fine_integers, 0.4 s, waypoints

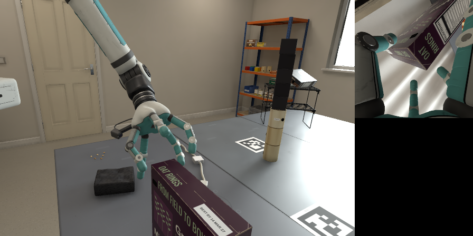R 637 155 364, 55 -54 -64, 70 71 0, 102, tips 0 -59 147, 112 -36 130, 35 48 147, -35 48 147, -112 -36 130. Camera 773 -269 607, -25 92 -31, 96 27 2
63669,15455,36383,8690,21214,-4083,10232,0,-5922,14673,11156,-3626,13042,3484,4796,14691,-3473,4768,14687,-11154,-3623,13045

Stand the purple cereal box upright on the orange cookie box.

66669,12539,32862,8677,21212,-4091,9186,0,-5085,14625,11246,-3645,12967,3042,4207,14642,-3036,4182,14638,-11244,-3643,12969
